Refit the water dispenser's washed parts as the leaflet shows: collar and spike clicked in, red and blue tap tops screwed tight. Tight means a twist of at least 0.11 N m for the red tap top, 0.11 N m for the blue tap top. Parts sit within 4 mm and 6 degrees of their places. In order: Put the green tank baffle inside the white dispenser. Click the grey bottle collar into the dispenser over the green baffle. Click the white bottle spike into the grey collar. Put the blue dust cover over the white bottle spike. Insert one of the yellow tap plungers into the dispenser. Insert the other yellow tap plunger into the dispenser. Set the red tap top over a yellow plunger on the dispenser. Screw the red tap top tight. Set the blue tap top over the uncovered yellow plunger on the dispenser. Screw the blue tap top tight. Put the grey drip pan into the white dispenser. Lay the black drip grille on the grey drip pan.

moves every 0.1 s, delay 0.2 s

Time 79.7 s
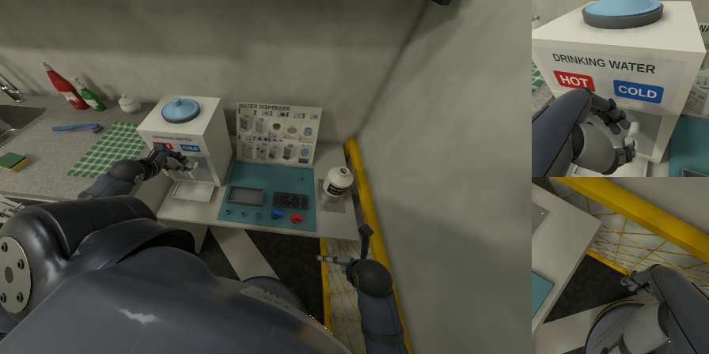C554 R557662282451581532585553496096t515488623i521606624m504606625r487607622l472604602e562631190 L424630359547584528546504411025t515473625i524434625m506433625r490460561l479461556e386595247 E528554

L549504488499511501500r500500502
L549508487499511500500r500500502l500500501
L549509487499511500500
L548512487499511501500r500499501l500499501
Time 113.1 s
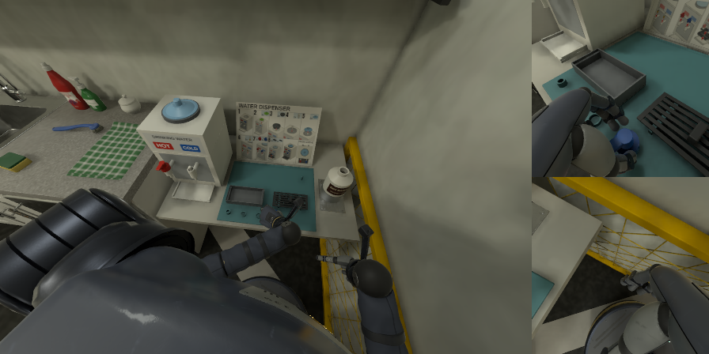C554 R557662282451581532585553496096t515488623i521606624m504606625r487607622l472604602e562631190 L511681334525588540586499448031t515476624i524430625m506430625r491460566l478461559e450634264 E528554

Lt501499499i500499499m500501498
Lt501494497i499499499m500502497r500500498l501500498
L501499500t501492497m500503497r500500497
L500488500t500491498i499504499m500506498l501500497
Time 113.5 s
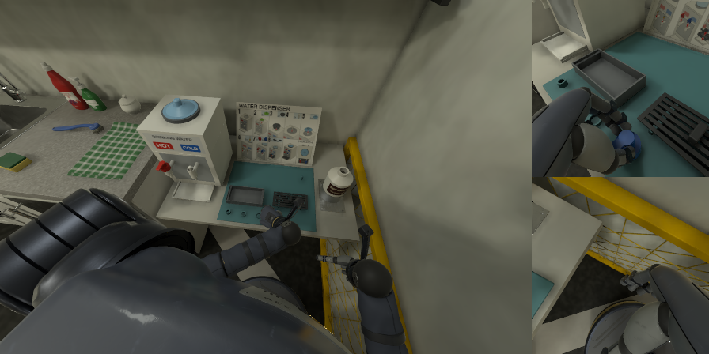C554 R557662282451581532585553496096t515488623i521606624m504606625r487607622l472604602e562631190 L511681334525588540586499448020t515471624i524438625m506435626r491460565l479461559e450634264 E528554

L498476501t500493499i500506499r500500497
L489467506500499501500t500498500i500505499m500502500r500500497l500500498
L479464511l500500498e486499507
L470465516500499500500t501496499r499499498l500500498e479498509
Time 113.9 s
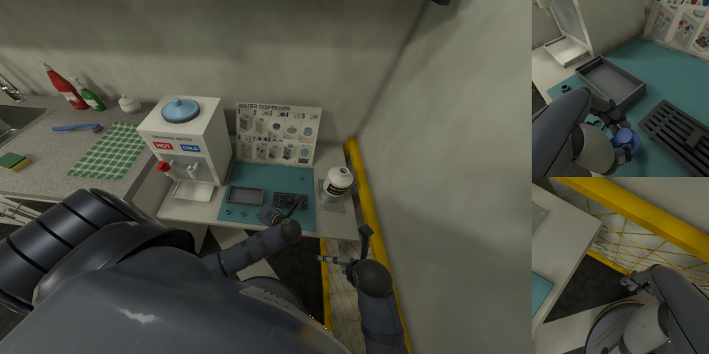C554 R557662282451581532585553496096t515488623i521606624m504606625r487607622l472604602e562631190 L509672335525588540586499449016t514469624i524438625m506439624r491460561l479460556e449634264 E528554

L464467519500498500500t501494499r499499498l500499498e476497509
L462468519l500499498e476496510
L462468519500499500500t502493498i499505498m500503499r500499498e476495511
L462468519500498500500i499505499l500499498e477494511
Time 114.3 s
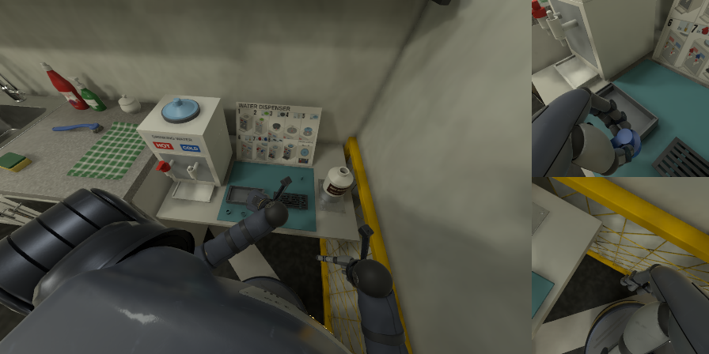C554 R557662282451581532585553496096t515488623i521606624m504606625r487607622l472604602e562631190 L495657342524588540587499450016t514469624i524438625m506439625r490459559l479459553e439633268 E528554

L461468520e478493512
L460469520500498501500t501493498i499505499r500499499e477492512
L460470519e478491512
L460471518501498500500e477490511
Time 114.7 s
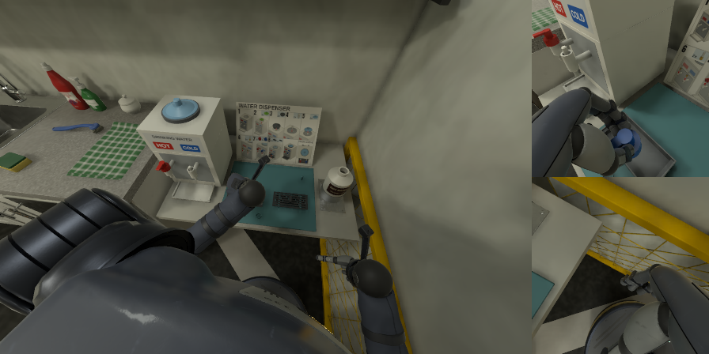C554 R557662282451581532585553497096t515488623i521606624m504606625r487607622l472604602e562631190 L478643350523589540588499452015t515469624i524438626m507439624r490458557l478459551e429630273 E528554

L459472517501498500500e477490510
L457473516500498501500e477488508
L455475515500498501500t501492498i499506498r500499499e476487505
L453478511500498500500e475487498
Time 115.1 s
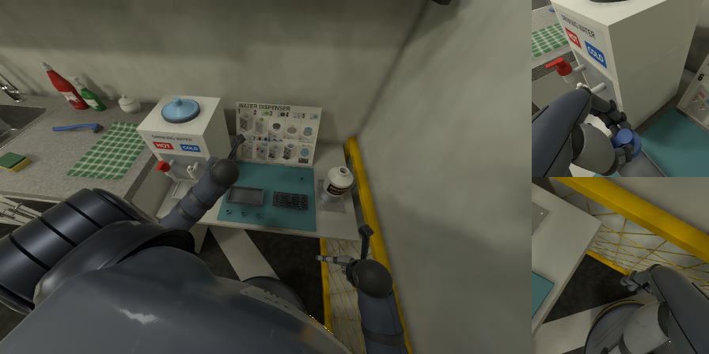C554 R557662282451581532585553497096t515488623i521606624m504606625r487607622l472604602e562631190 L460631358522588541589499454015t515469624i524438626m507439624r490458557l478459551e419625277 E528554

L450482507500498500500e474487491
L449486504e475486484
L450490502501498501500e478488479
L460500500e486492478
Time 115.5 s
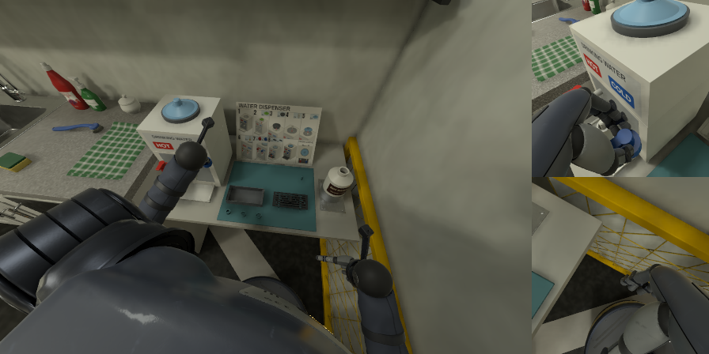C554 R557662282451581532585553496096t515488623i521606624m504606625r487607622l472604602e562631190 L438623361521588542590499456015t514469624i524439625m507439624r490457556l478459551e408619274 E528554

L473509500e493496481
L487508500500499500500e497498489
hold
hold
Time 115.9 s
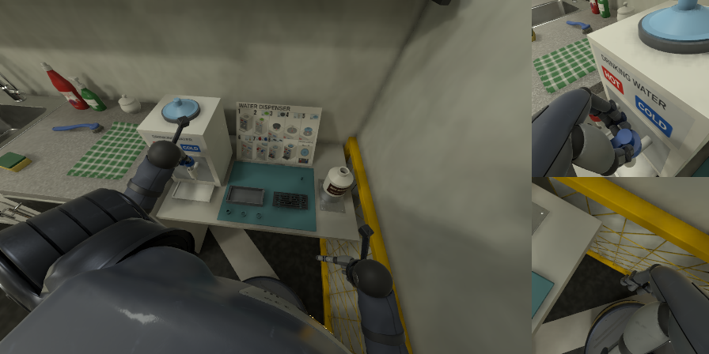C554 R557662282451581532585553496096t515488623i521606624m504606625r487607622l472604602e562631190 L426624361520588542591500458015t514469624i524439625m507439624r490457556l478459551e404617266 E528554

hold
L501503500496498502500
L501507500493497503500t503492499m499504499
L501510501492497504500
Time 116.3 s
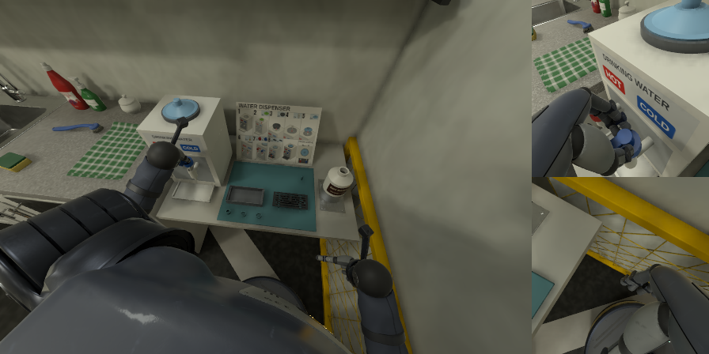C554 R557662282451581532585553497096t515488623i521606624m504606625r487607622l472604602e562631190 L426625361519589541591500459015t514469624i524439625m507439624r490457556l478459551e404617268 E528554

L501511500493497503500
L501512500496498502500
L501513499
L500512499499500500500t500491498m500502499
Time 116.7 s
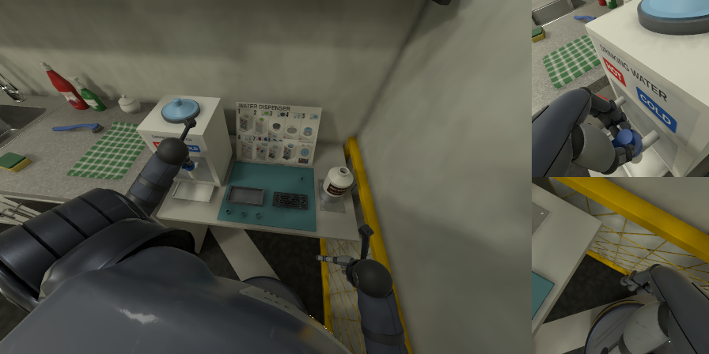C554 R557662282451581532585553496096t515488623i521606624m504606625r487607622l472604602e562631189 L426630361513594533593500463015t516470625i523439625m506440625r490457556l478459551e405617272 E528554

L500510500
L500506500
hold
L501502500
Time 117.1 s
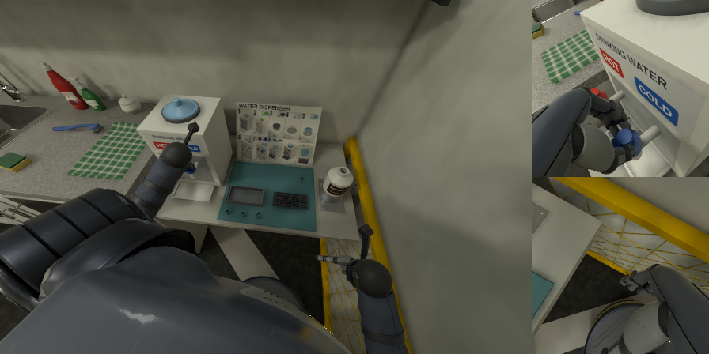C554 R557662282451581532585553496096t515488623i521606624m504606625r487607622l472604602e562631190 L426634361513594532593500463015t515469625i524439625m506440624r490457556l478459551e405618270 E528554

hold
Lt501494498i500504499m500502499
Lt500498500i500501500m500501500
L501501500t500501500i500499500m500499500
Lt500502500i499498500m500498500
L501500500t500503500i500497500m500496500
L500499500t500505500i500496500m500495501
L500499500501499500500t500511500i500489500m500485501r500501502l500501501
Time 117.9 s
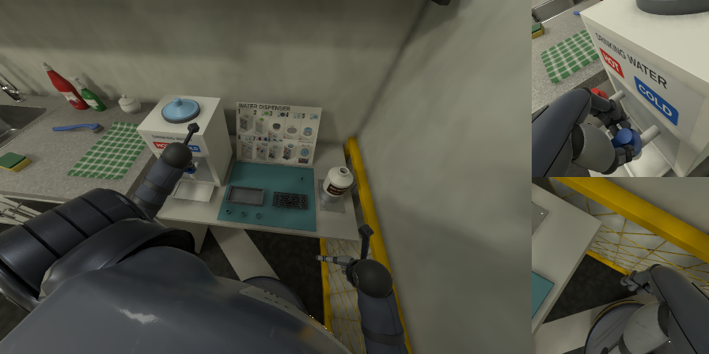C554 R557662282451581532585553496096t515488623i521606624m504606625r487607622l472604602e562631190 L426634361513594532593500463018t515471625i524436625m506439624r490457556l478459551e405618270 E528554

L500498500502497502500t500518500i500481500m500477501r500502506l501502505
L501497499503494505500t500516500i500483500r500501504l500501504e502500505
L501496499505490508500m500491500l500501503
L501496498506488509500r500500502l500500502
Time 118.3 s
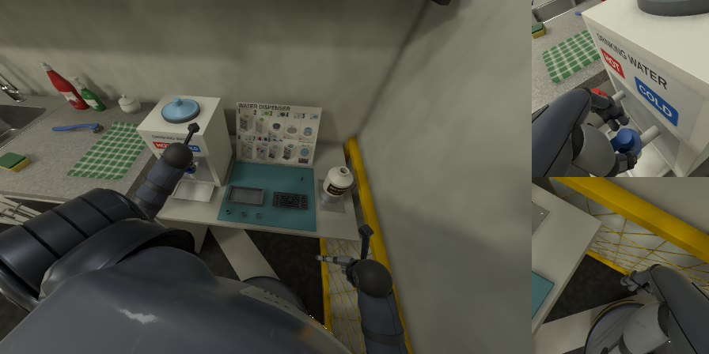C554 R557662282451581532585553496096t515488623i521606624m504606625r487607622l472604602e562631190 L426633361511594533594501465042t515482625i524425626m506424625r490458559l478460553e406618271 E528554

L501496499505488510500
L501496499504488510500l501500502e515509512
L501496499504488510500r500500502e522512509
L501497497504489509500l500500502e524513504
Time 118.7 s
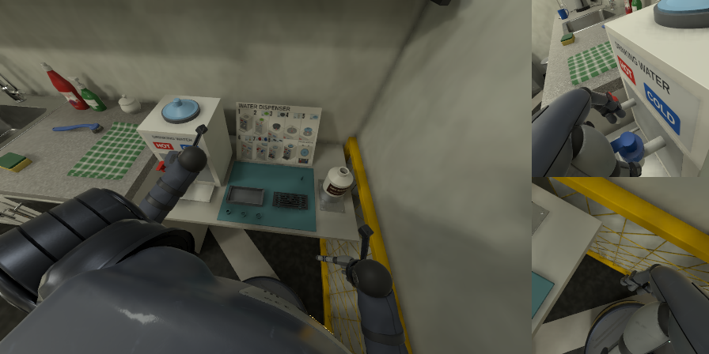C554 R557662282451581532585553496096t515488623i521606624m504606625r487607622l472604602e562631190 L425631361490591541597518483062t515492625i524415626m506415625r490459563l478460557e411621276 E528554

L496498489502493506500r500500502e516510490
L489500482e507507475
L480500483r500501501e502505470
L474500490r500501501e502504474
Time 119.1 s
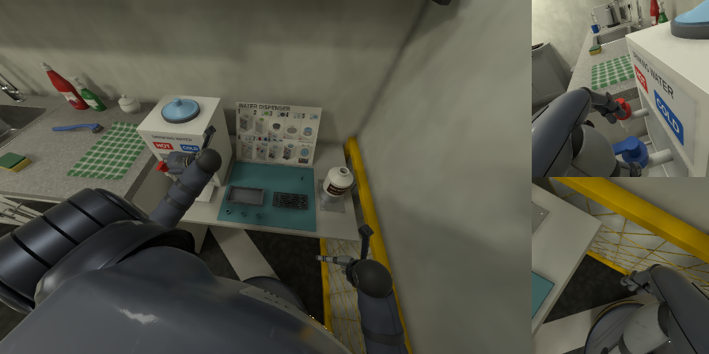C554 R557662282451581532585553496096t515488623i521606624m504606625r487607622l472604602e562631189 L424630358476587543596528496062t515492625i524415626m506415625r490459564l478461559e417624275 E528554

L474500501e504503484
L476501511t500499499e501500497
L482501519t500498499e498499510
L490500525e499499519
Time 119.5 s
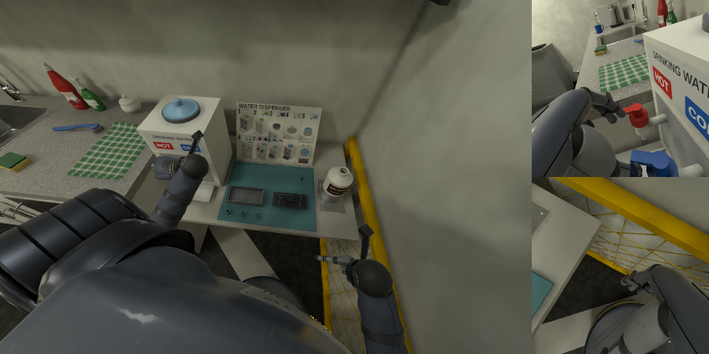C554 R557662282451581532585553497096t515488623i521606624m504606625r487607622l472604602e562631190 L413630355476587543596528496064t515493625i524415626m506415625r490460566l478460559e419626266 E528554

L501500526t501498500e504500524
L511500524e508501525
L520500518e513503521
L526500510t502500500e522507513
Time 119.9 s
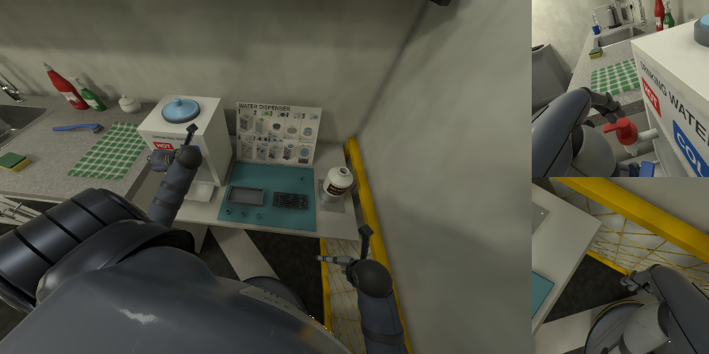C554 R557662282451581532585553496096t515488623i521606624m504606625r487607622l472604602e562631190 L411631365476587542596528496061t514491624i524415626m506415625r490460566l478460559e420626275 E528554

L527501499t502502500e528511502
L525501489e529512492
L518500480t500503501e525511482
L509500475t499503501e519508474
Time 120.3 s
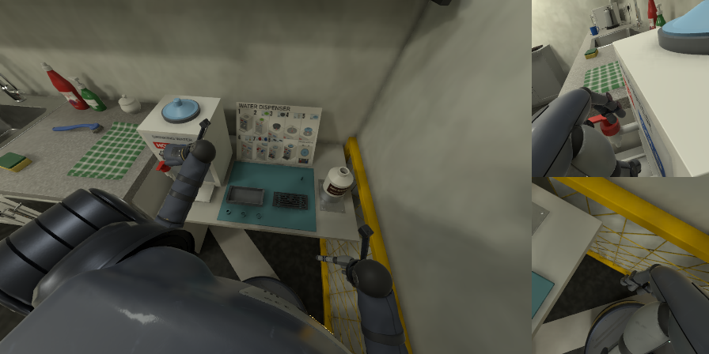C554 R557662282451581532585553496096t515488623i521606624m504606625r487607622l472604602e562631189 L421631368476587543596528496059t517489624i524415626m506415625r490460566l478460559e431630277 E528554

L498501473t498503500e507504472
L489501475e495500473
L481501483t498501500e488498478
L475500491t498499500
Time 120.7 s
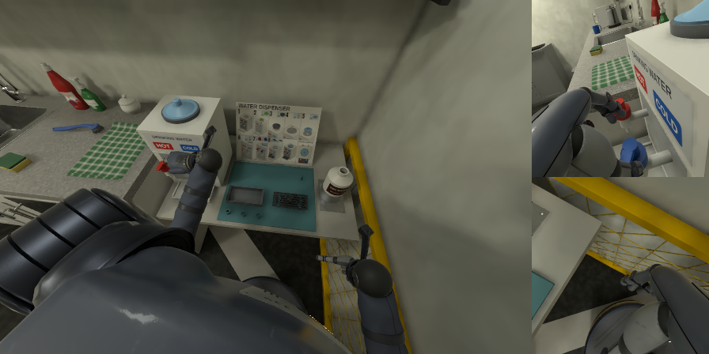C554 R557662282451581532585553496096t515488623i521606624m504606625r487607622l472604602e562631190 L423631357476587543596528497063t517493625i524415626m506415625r490460566l478460559e434632266 E528554

L473500501500500500500t498498500e493498494
L475500511t498497500
L483501519
L491500525t500497500
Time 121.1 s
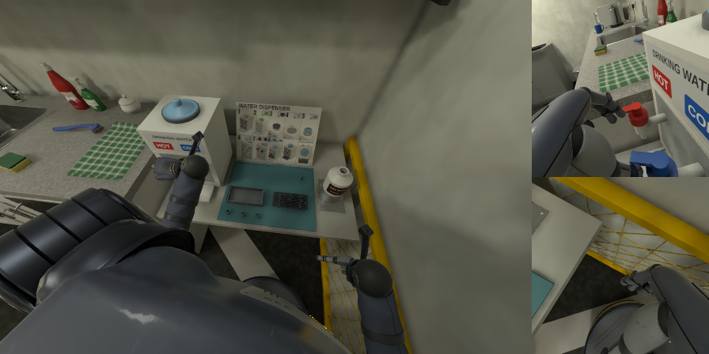C554 R557662282451581532585553496096t515488623i521606624m504606625r487607622l472604602e562631190 L413631355476587543596528496064t515494625i524415626m506415625r490460566l478460559e431631263 E528554

L501500527
L511500525t501498500
L520500517t502499500
L525500509e511501512
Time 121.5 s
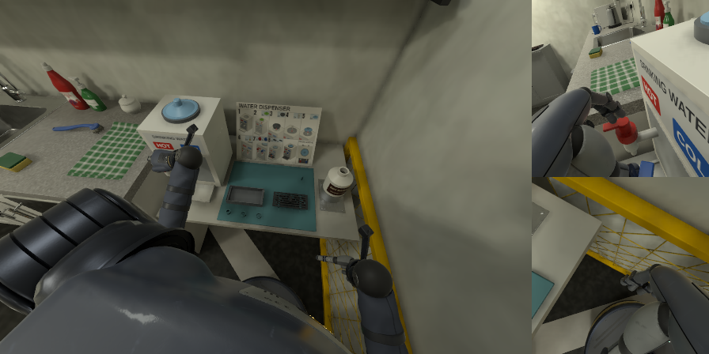C554 R557662282451581532585553496096t515488623i521606624m504606625r487607622l472604602e562631190 L411631365476587543596528496061t513491624i524415626m506415625r490460566l478460559e433631273 E528554

L527501499t502502500e510502503
L525501489e510504495
L518500480t500503500e506504486
L509500475t500503500e495501481
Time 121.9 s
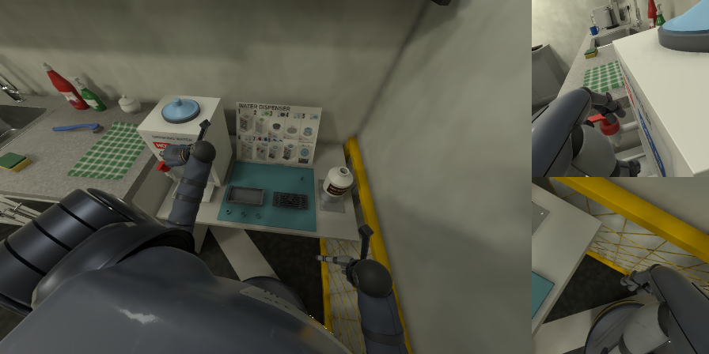C554 R557662282451581532585553496096t515488623i521606624m504606625r487607622l472604602e562631190 L421631368476587543596528496059t516489625i524415626m506415625r490460566l478460559e437632275 E528554

L499500474t499503499e488499477
L490501476e487498476
L485501484e489498481
L484500492t498500500
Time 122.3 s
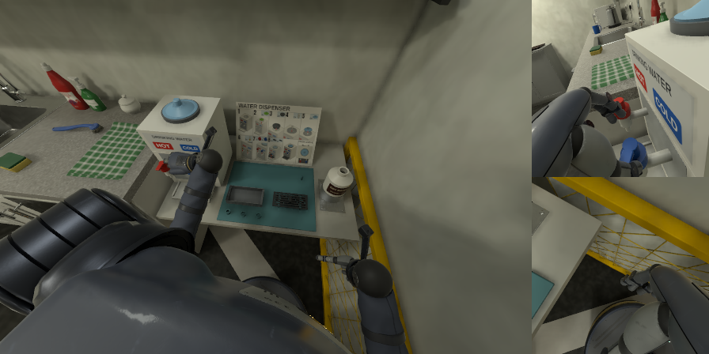C554 R557662282451581532585553496096t515488623i521606624m504606625r487607622l472604602e562631190 L424631358476587543596529497063t516492624i524415626m506415625r490460566l478460559e434632266 E528554

L485500497
L485500499t496496500e500500494
L489500500t496493500
Lt496491500
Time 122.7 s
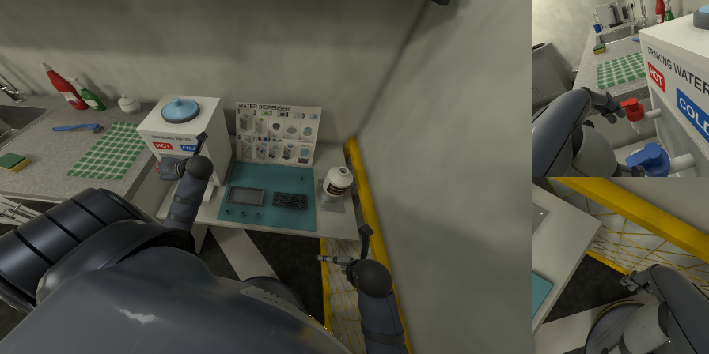C554 R557662282451581532585553496096t515488623i521606624m504606625r487607622l472604602e562631190 L418631354476587543596528496069t517499624i524415626m506415625r490460566l478460559e431631262 E528554

L494501500t496488500
Lt496487500
L496500500t497494501i500504500m500504500
L506498502t498496501i500512500m500512500
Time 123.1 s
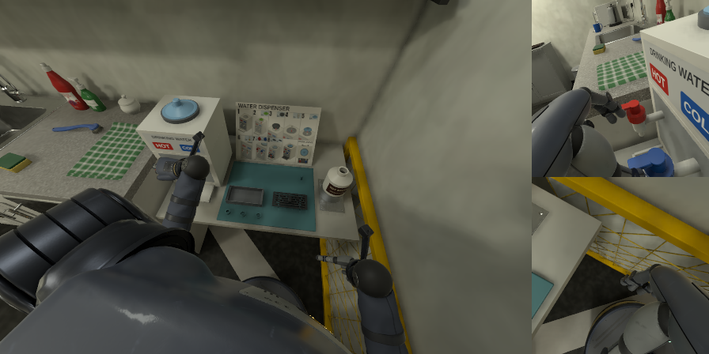C554 R557662282451581532585553496096t515488623i521606624m504606625r487607622l472604602e562631190 L417631354477587543596528496070t516500624i524415626m506415625r490460566l478460559e432631262 E528554

L517494504t499496501m500512500
L526483503499503501500t500499500i500512500m501512500
L529476500497506501500t500499500i500501500m501500500
L527485498494510501500t500493500i500502499m500501499r500500499l501500499
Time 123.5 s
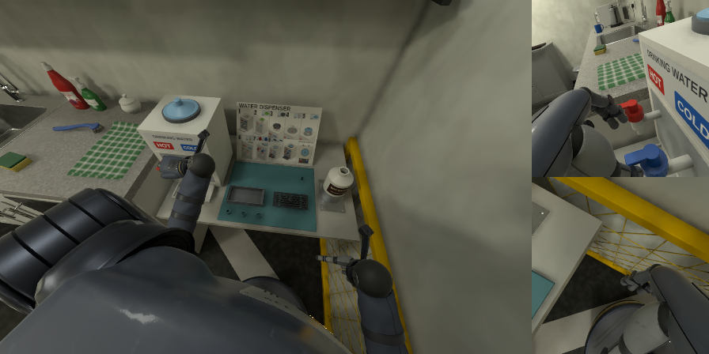C554 R557662282451581532585553496096t515488623i521606624m504606625r487607622l472604602e563631190 L422629355476587543596528496056t515497625i524426626m506426625r490460566l478460559e435632264 E528554

L522500497493514501500t500494500i500506500m500505500r499500500l501501501e494499500
L520508497492516502500t500489500i500505500m500505500e490498493
L519510496492516502500t500488499i500505500m500504500r500500501l500500501e491498493
L520511497492516503500t500487500m500503500
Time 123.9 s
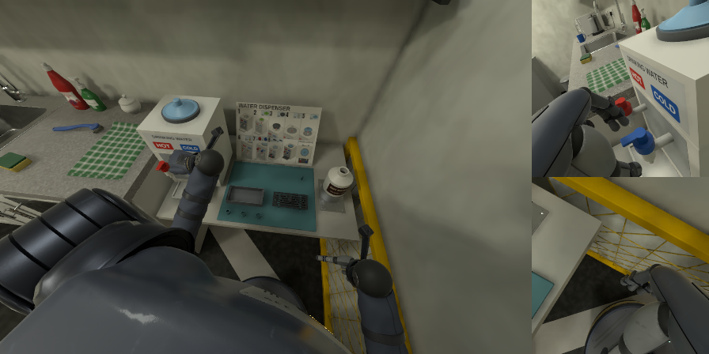C554 R557662282451581532585553496096t515488623i521606624m504606625r487607622l472604602e562631190 L433625354481590539593529478045t515491625i524432626m506431625r490460566l479461559e436632268 E528554

L521512497493516503500t500487500
L520513497493516504500t500498500i500502500e497499490
L518513497493516504500t500495499i499503499m500504499r500500498l500500498e499499490
L518514497493516504500t500499500i499500500m500501500r500500499l500500499e500500490
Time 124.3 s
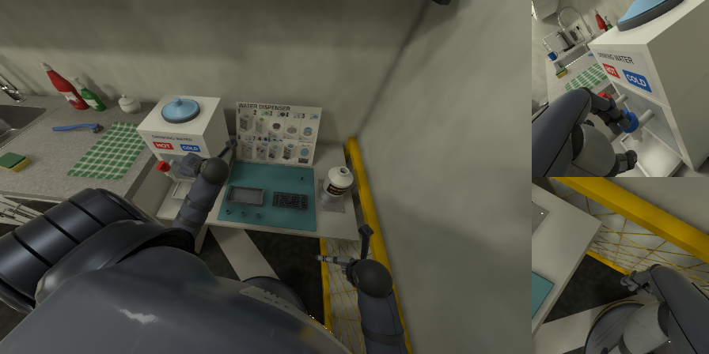C554 R557662282451581532585553496096t515488623i521606624m504606625r487607622l472604602e562631190 L443631352485594531581529450026t515476625i524435625m506435625r490460566l479461560e432631264 E528554

L518514498494515505500t500494499i500501499m500502499e498499492
L519515498494515505500t500498500i501498500m500498500r500500501l500500501e493498495
L518516497494516506500t500498500i501500500m500499500
L518516497494516506500t500495499i500502500m500502500r500499498l501500499
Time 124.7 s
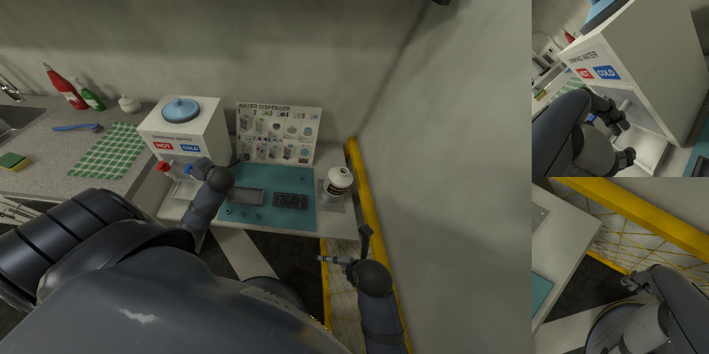C554 R557662282451581532585553496096t515488623i521606624m504606625r487607622l472604602e562631190 L451637351485596525565529430021t515472624i524436624m506437624r490460565l478461559e431631261 E528554

L518515497495516506500t500501501i500498501m500499501r500500501l501500500
L518516497496516506500t500501501i500498501r500500501
L517517498496516507500l500500501
L517517498496516507500
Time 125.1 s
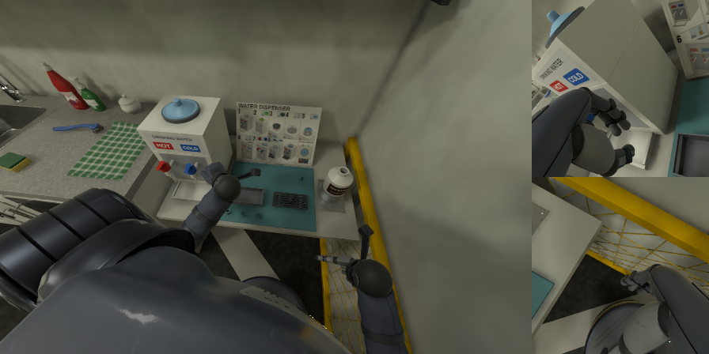C554 R557662282451581532585553496096t515488623i521606624m504606625r487607622l472604602e562631190 L459644350481596522543528414022t515472625i524435625m507436625r490460566l479461559e427629261 E528554

L516517498497515507500
L516517497497515507500e489496506
L517518497497516507500
L517517497498516507500
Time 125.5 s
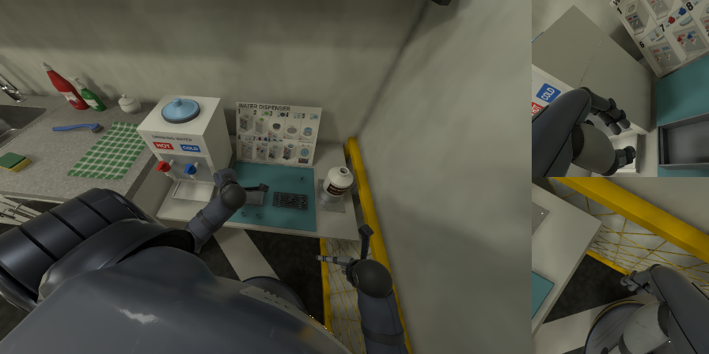C554 R557662282451581532585553496096t515488623i521606624m504606625r487607622l472604602e562631190 L466652349475594521519527406023t515472625i524434626m507435626r490460566l479461560e423628262 E528554

L516518497499516508500
L516520497499516508500
L516521497499515507500
L512524498500511505500
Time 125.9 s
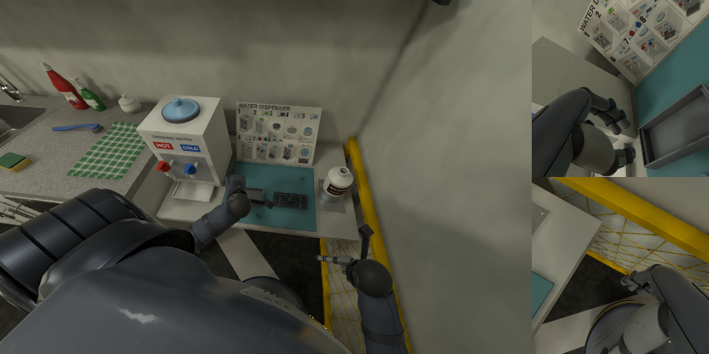C554 R557662282451581532585553496096t515488623i521606624m504606625r487607622l472604602e562631190 L473660348469592526493525403023t515472625i524434626m507435626r490460566l479461560e420626265 E528554

L508526498500507503500
L504517499500504502500
L501505500
hold
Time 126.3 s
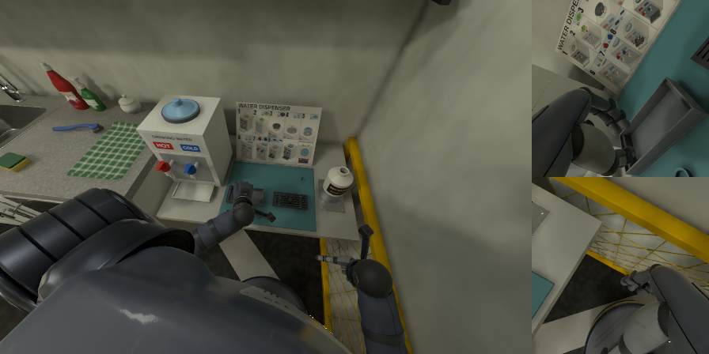C554 R557662282451581532585553496096t515488623i521606624m504606625r487607622l472604602e562631190 L476669347467590530480524405023t515472625i524434626m507435626r490460566l479461560e420626265 E528554

hold
L499510500500500499500e498499501
L499520500e499500501
L499525500
L499525501
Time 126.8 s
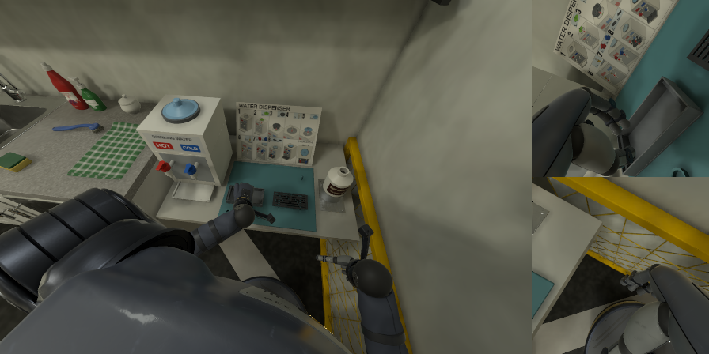C554 R557662282451581532585553496096t515488623i521606624m504606625r487607622l472604602e562631190 L476671347467590530479524405023t515472625i524434626m507435626r490460566l479461560e419626266 E528554

L500521500
L500514499
L500507499
hold
